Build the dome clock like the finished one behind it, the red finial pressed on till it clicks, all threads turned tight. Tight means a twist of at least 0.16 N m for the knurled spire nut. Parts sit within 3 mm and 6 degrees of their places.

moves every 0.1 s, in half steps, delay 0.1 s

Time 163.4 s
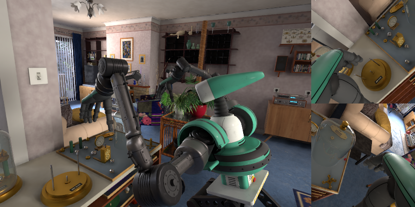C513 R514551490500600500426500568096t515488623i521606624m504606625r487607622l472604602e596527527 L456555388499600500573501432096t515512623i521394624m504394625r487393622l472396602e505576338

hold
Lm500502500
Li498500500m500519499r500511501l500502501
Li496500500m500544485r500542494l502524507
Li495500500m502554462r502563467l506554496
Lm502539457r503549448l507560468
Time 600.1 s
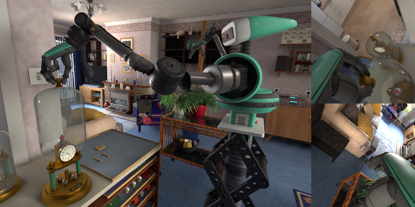C513 R579485601500600500414500551096t515488623i521606624m504606625r487607622l472604602e645508584 L413522401498600502596502528015t516469624i524439625m507440625r490457556l478458551e510513386

L500572500
L500572500
L503568499
L504562500e512516479
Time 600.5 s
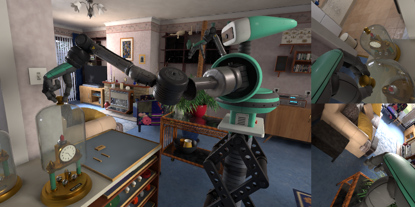C513 R579485601500600500414500551096t515488623i521606624m504606625r487607622l472604602e645508584 L413539401498600502596501528015t516469624i524439625m507440625r490457556l478458551e513520381

L502556501e510512485
L502548501e509510488
L503540499
L503530499
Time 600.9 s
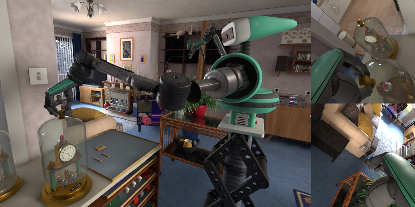C513 R579485601500600500414500551096t515488623i521606624m504606625r487607622l472604602e645508584 L413551401498600502596501528015t516469624i524439625m507440625r490457556l478458551e515523377

L502524501
L502516501
L502510501
L502502501499498502500
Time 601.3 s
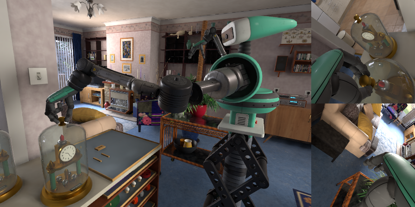C513 R579485601500600500414500551096t515488623i521606624m504606625r487607622l472604602e645508584 L413557401498600502596501528015t516469624i524439625m507440625r490457556l478458551e516525376

hold
L502496501500500500500
hold
hold
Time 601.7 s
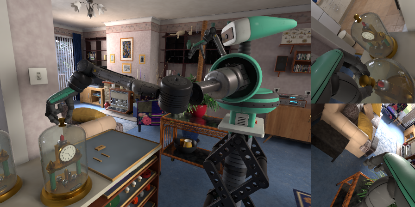C513 R579485601500600500414500551096t515488623i521606624m504606625r487607622l472604602e645508584 L413558401498600502596502528015t516469624i524439625m507440625r490457556l478458551e517525376

L502500501
L502506501498500499500
L502508501
L502508501t499474490m498516491
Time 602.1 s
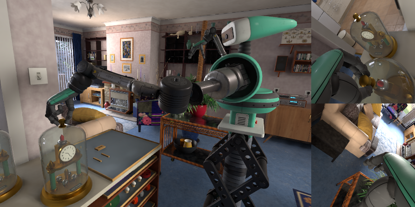C513 R579485601500600500414500551096t515488623i521606624m504606625r487607622l472604602e645508584 L413559401498600501596502528015t516469624i524439625m507440625r490457556l478458551e517525376

L502508501
L503508499499500502500
L501508498
L500510500t500481494i498508498m500513494
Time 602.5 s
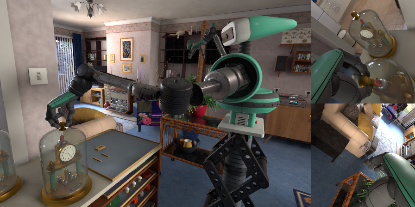C513 R579485601500600500414500551096t515488623i521606624m504606625r487607622l472604602e645508584 L413562401498600501596502528015t515469624i524439625m505440625r490457556l478458551e517526376

L502506501t500493498i499503499m500504498
L502500501t500501500i500499500m500499500
Lt500501500i501499500m500499500
Lt500502500i500498500m500499500
Lt500502500i500498500m500498500
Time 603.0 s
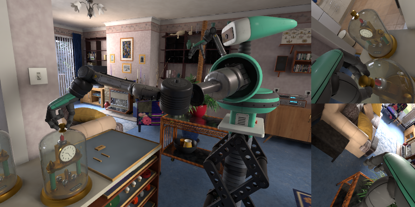C513 R579485601500600500414500551096t515488623i521606624m504606625r487607622l472604602e645508584 L413563401497600501596502528019t515472624i524437625m505438625r490457556l478458551e517527375

Lt500505500i500494500m500493500r500501501l500501501
Lt500508500i500491500m501488500r500500503l500500503
Lt500506500m501491500r500501504l500501504
Lm501496500r500503505l501503504
Li500498500r500502506l501502505
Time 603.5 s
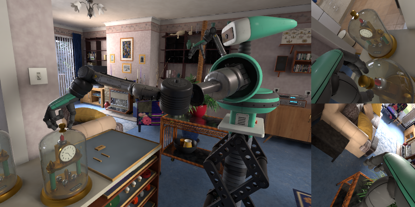C513 R579485601500600500414500551096t515488623i521606624m504606625r487607622l472604602e645508584 L413563401497600501596502528036t515479624i524429625m505427626r490457559l478458554e517527375

L500494500t500503500i500496500m501497500
L500478500t500508500i500491500m501492500r500500502
L502462501t500513500i500487500m500487500r500500502l500500501
L504454501t500517500i500484500m500484500l500500501
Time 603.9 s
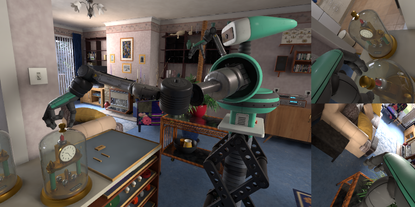C513 R579485601500600500414500551096t515488623i521606624m504606625r487607622l472604602e645508584 L413561401497600501596502528045t515483624i524423625m506423626r490459564l479461558e517526376

L512454509t500514500i500487500m500487500
L532462528498502499500
L552472544498504499500
L565482553500506500500
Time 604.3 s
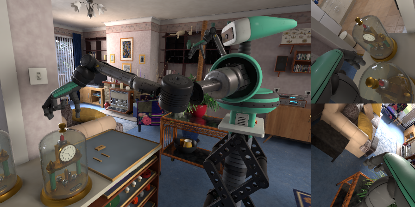C513 R579485601500600500414500551096t515488623i521606624m504606625r487607622l472604602e645508584 L417552404497600500596502528079t514500624i524406625m506406626r490459566l478461559e517524375

L574490559
L577494560
L574496559501498498500
L569496555501496498500e506490491
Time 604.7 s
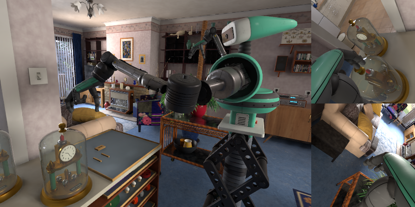C513 R579485601500600500414500551096t515488623i521606624m504606625r487607622l472604602e645508584 L432550416497600500597503525080t514501624i524406625m506406626r490459566l478461559e521523369

L561496547501496498500e501494498
L546496535e500500500
L532498523501498498500
L515498510
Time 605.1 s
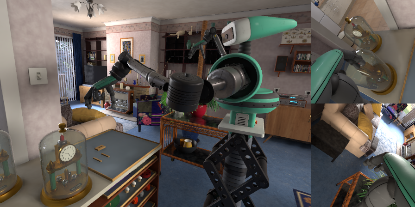C513 R579485601500600500414500551096t515488623i521606624m504606625r487607622l472604602e645508584 L445549427497600500596503528080t514501624i524406625m506406626r490459566l478461559e522522368

L503500503501500498500
hold
hold
hold
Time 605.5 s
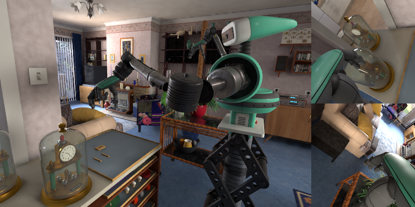C513 R579485601500600500414500551096t515488623i521606624m504606625r487607622l472604602e645508584 L447549428498600500596502528080t514501624i524406625m506406626r490459566l478461559e522522368

hold
hold
hold
hold
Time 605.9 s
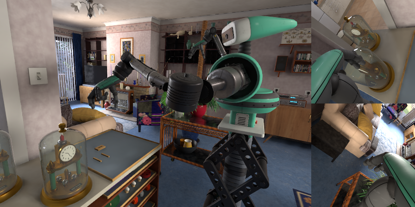C513 R579485601500600500414500551096t515488623i521606624m504606625r487607622l472604602e645508584 L447549428498600500596502528080t514501624i524406625m506406626r490459566l478461559e522522368

hold
hold
hold
hold
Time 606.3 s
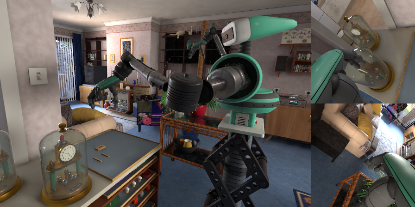C513 R579485601500600500414500551096t515488623i521606624m504606625r487607622l472604602e645508584 L447549428498600500596502528080t514501624i524406625m506406626r490459566l478461559e522522368

done
